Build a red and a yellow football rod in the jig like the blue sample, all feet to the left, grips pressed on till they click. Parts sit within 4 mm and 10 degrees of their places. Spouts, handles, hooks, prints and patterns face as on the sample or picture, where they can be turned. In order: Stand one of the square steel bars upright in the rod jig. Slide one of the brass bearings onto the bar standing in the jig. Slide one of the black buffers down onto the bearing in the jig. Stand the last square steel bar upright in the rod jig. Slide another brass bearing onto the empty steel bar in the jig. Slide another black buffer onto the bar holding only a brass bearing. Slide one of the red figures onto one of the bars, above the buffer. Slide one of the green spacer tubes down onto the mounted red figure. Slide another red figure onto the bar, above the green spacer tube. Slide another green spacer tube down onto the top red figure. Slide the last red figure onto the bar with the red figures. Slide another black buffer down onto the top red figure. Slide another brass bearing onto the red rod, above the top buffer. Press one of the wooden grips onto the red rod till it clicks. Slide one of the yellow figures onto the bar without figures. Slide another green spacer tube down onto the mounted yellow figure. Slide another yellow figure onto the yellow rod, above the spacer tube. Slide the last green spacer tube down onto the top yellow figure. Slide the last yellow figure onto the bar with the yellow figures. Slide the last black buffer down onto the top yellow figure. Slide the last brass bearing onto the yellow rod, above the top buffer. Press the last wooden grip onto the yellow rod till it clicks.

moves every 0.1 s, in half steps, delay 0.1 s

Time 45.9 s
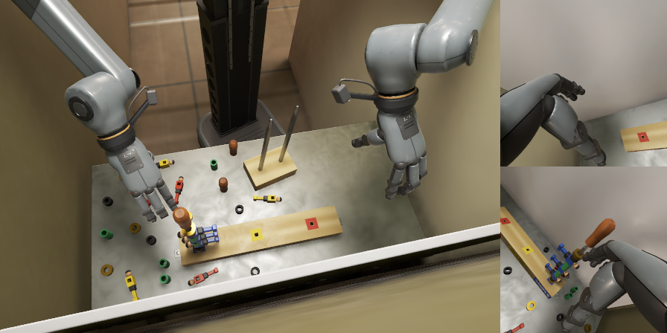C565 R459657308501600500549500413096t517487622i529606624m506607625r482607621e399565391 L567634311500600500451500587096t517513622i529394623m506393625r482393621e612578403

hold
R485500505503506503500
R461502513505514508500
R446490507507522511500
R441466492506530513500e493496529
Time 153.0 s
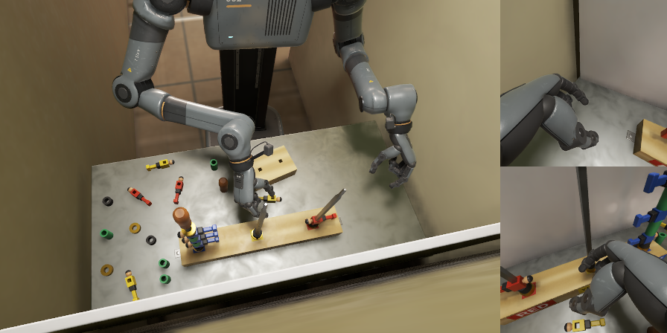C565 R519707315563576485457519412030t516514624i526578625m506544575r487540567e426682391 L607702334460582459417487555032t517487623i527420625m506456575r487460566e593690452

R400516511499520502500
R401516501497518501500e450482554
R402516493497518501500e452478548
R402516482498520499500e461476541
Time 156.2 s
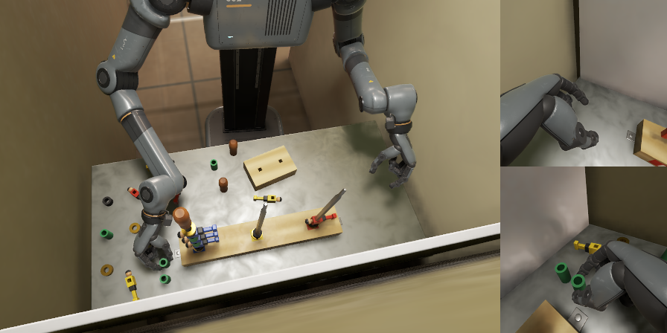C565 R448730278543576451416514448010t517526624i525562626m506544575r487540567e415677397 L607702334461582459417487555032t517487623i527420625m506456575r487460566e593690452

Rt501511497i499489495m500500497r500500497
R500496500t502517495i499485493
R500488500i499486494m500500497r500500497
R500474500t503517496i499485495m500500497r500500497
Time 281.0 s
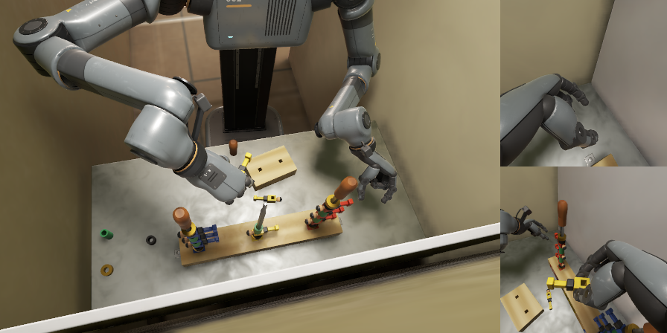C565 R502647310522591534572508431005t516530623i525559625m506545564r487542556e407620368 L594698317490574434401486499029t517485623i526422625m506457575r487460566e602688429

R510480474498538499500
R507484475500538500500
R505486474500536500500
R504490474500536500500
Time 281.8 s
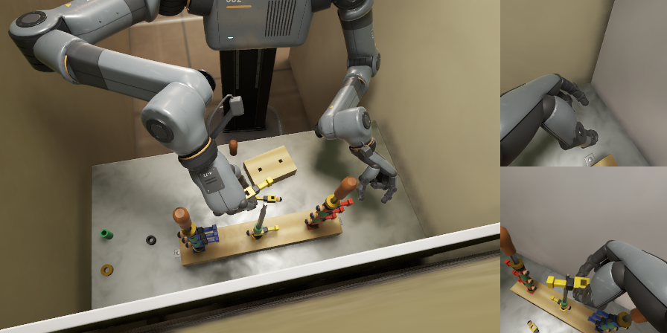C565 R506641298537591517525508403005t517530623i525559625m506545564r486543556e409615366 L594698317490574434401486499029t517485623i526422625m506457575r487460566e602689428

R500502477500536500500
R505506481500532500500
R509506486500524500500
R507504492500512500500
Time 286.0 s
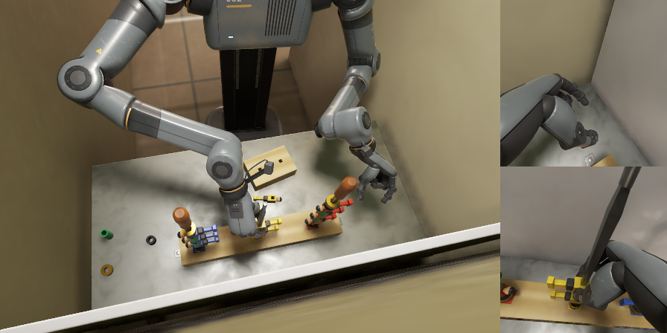C565 R516695296541591505492509401006t517529623i525560625m506545564r486543556e417640361 L594698317490574434401486499029t517485623i526422625m506457575r487460566e602688429

R500498500t500498500i500501500
R498496499t500498500i500502500
R490488498t501494500i501507500m500500502r500499502e490486503
R478480502499502502500t500489500i501513500m500499505r500499505e485478505
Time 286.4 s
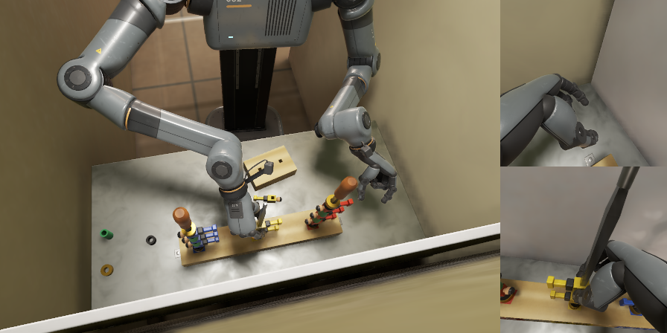C565 R516694296541591505492509401010t516527623i525562625m506545564r486543556e417640361 L594698317490574434401486499029t517485623i526422625m506457575r487460566e602688429

R469464520499508508500t500487500i501515500m500499507r500497507e477470510
R463450542499514515500t500491500m500499507r500498507
R452446552499520521500t500497500m500500506r500499505
R441454555502526524500r500500503
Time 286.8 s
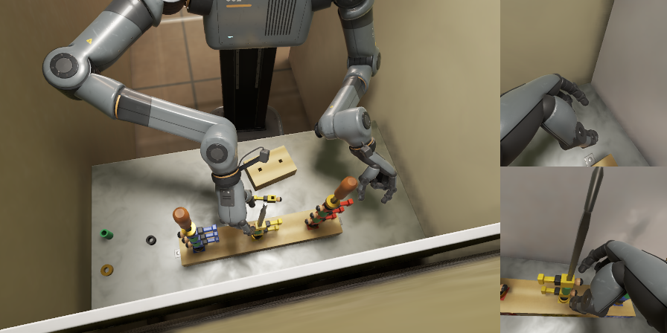C565 R508686301535594501484507401029t517514623i526577625m506543572r487540564e413634363 L594698317490574434401486499029t517485623i526422625m506457575r487460566e602688429

R430472548503528525500
R421490539503528525500r500500501
R413510527504530523500e474480522
R406526518507530522500e476482523
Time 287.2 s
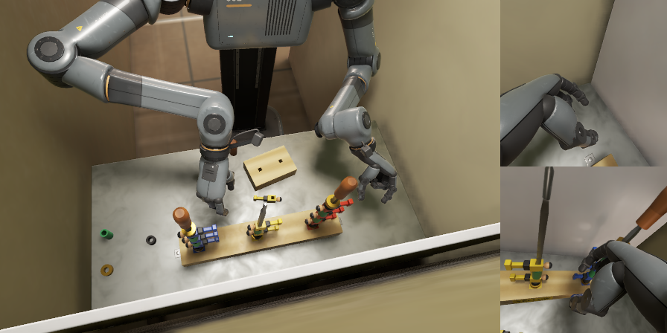C565 R492681311518598496463503407029t517515623i526578625m506543574r487540566e407629367 L594698317490574434401486499029t517485623i526422625m506457575r487460566e602688429

R405536509507528520500
R405542502506526519500
R405548496506524517500
R409550493505524515500
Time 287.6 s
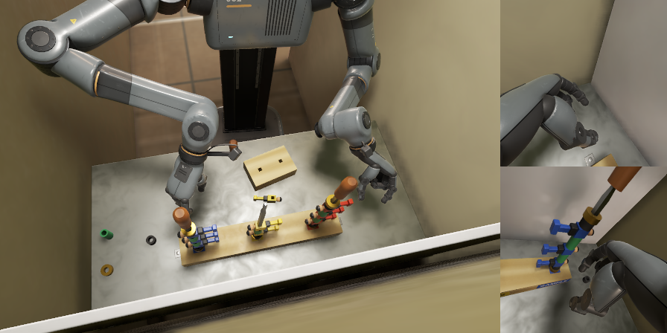C565 R471689312504600498445501417029t517515623i526578625m506544574r487540566e402626373 L594698317490574434401486499029t517485623i526422625m506457575r487460566e602688429

R407552490506524513500
R411552487507522511500e491500514
R411550486507520511500
R409550485505520510500
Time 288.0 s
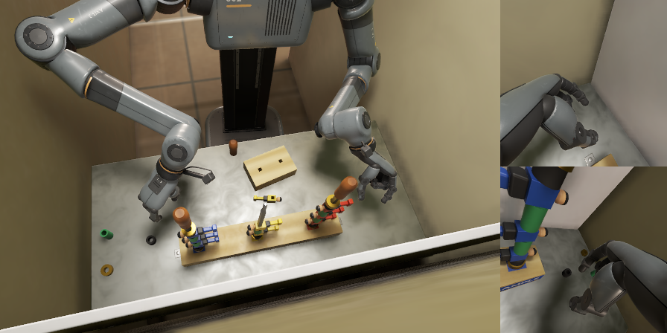C565 R451701309495600503432499427029t517515623i526578625m506544574r487540566e399627377 L594698317490574434401486499029t517485623i526422625m506457575r487460566e602688429

R408550484505520508500
R406546482505520508500
R407542480504520506500
R406540477504518506500e499504502
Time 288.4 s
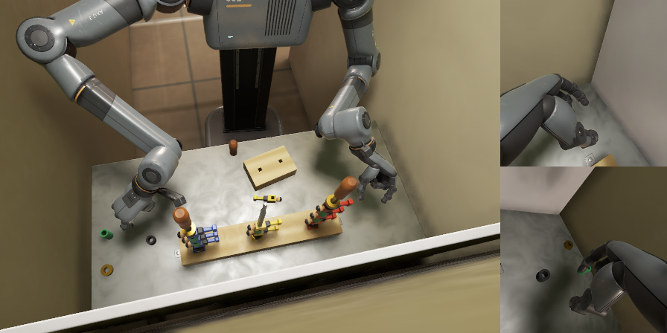C565 R431711305490599509421497438029t517515623i526578625m506544574r487540566e398629379 L594698317490574434401486499029t517485623i526422625m506457575r487460566e602688429

R403532474503518503500e500500500
R406524473501516503500
R419520478499512502500
R439516481497510501500
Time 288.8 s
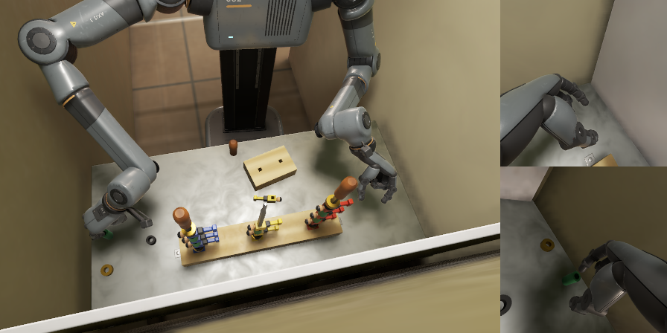C565 R411718300489599513414497449029t517515623i526578625m506544574r487540566e398630379 L594698317490574434401486499029t517485623i526422625m506457575r487460566e602688429

R466508489
hold
R500500500500500500500
hold
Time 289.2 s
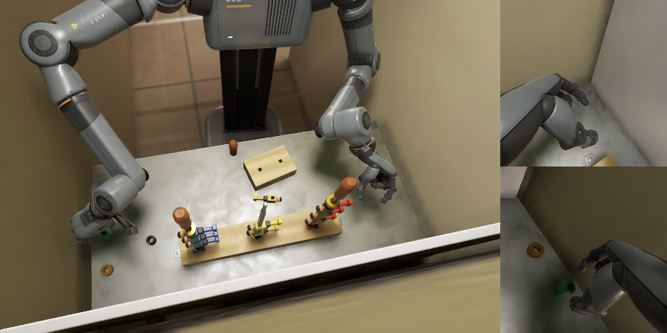C565 R405720298489599512413496451029t517515623i526578625m506544574r487540566e398632379 L594698317490574434401486499029t517485623i526422625m506457575r487460566e602688429

R500500500
R500502500t500503500i500497500
R500516500t500505500i499495500
R499530502i499495500
R502534501t500504500i499494500
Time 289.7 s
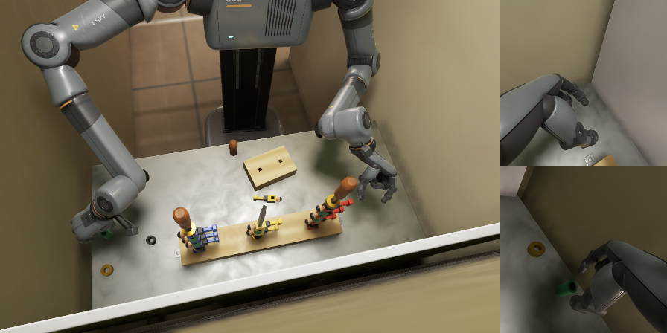C565 R404722298489599512413497452024t517518623i526574625m506544574r487540566e399633379 L594698317490574434401486499029t517485623i526422625m506457575r487460566e602688429

R500530500t500503500i499494500
R502522501t500503500i499494500
R500514500t500503500i499494500
R500508500t500504500i499494500
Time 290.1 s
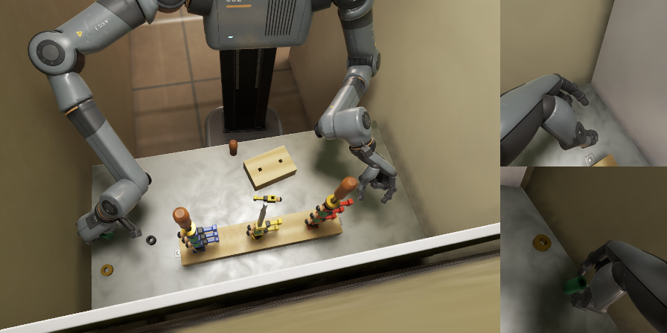C565 R405728298489599512413497452017t517522623i525567625m506544574r487540566e400636378 L594698317490574434401486499029t517485623i526422625m506457575r487460566e602688429

R500506500t500504500i499494500
Rt500504500i499494499
Rt500504500i499494499
Rt501500500i500498499
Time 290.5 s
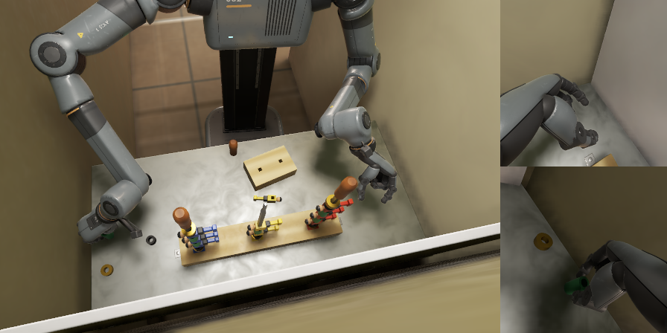C565 R405729298489599512413497452011t517525624i525561625m506544574r487540566e400637378 L594698317490574434401486499029t517485623i526422625m506457575r487460566e602688429

Rt501506499i500494498r500500499
R500498500t501512497i499488496m500500497r500500497
R500494500t501516496i499485495
R500488500m500500497r500500497
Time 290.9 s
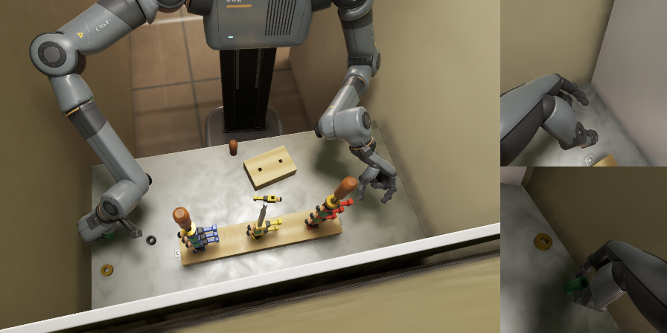C565 R405729298489599512413497452008t516526623i525559625m506544573r487540565e400637378 L594698317490574434401486499029t517485623i526422625m506457575r487460566e602688429

R500476500t503516496i499485494m500500497r500500497
R504464501500498500500m500500497r500500497
R521456501502492501500m500500497r500500497e492470503
R544452504502486501500m500500497r500500497
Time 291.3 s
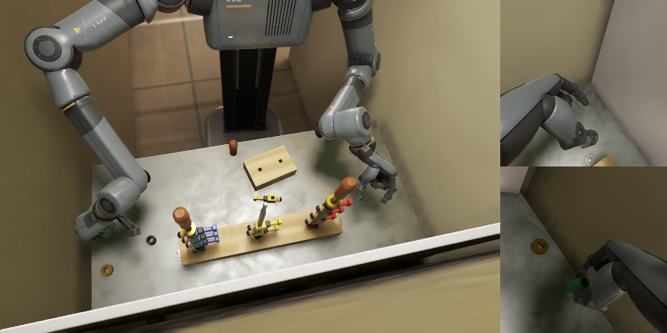C565 R405723298489599512413496450008t515527623i525559625m506544569r487540561e399634379 L594698317490574434401486499029t517485623i526422625m506457575r487460566e602688429

R564448505501484503500
R581446507501484503500m500500497r500501498
R589446508502482501500
R590446511502482501500
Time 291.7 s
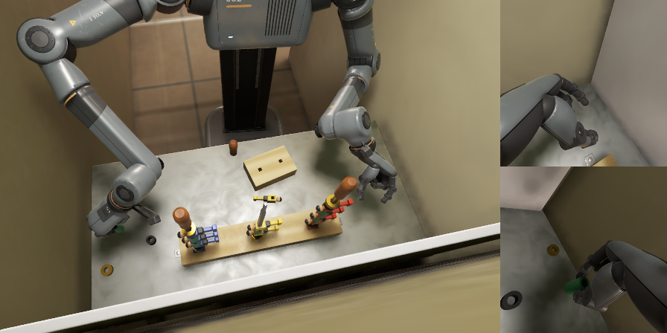C565 R420711299486598511420496440008t515527623i525559625m506544566r487541558e398629379 L594698317490574434401486499029t517485623i526422625m506457575r487460566e602688429

R587446512500482500500m500501498r500501499e507484488
R587448514501482498500e507480488
R585444517500482496500
R585442519500480496500
